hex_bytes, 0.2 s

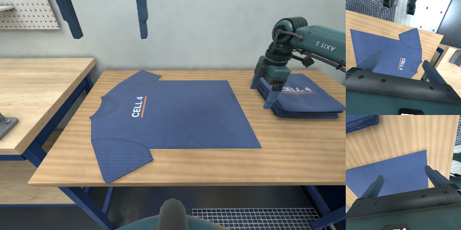R 311 327 469, -1 100 0, -1 0 -100, 110. L -113 79 315, 0 100 0, -100 0 0, 110. Base. Head 0 42. Camera 1289, 0 67 74, 100 0 0

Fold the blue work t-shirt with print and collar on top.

80080181A80E8008000007DA82C85380080079D000800800800800800
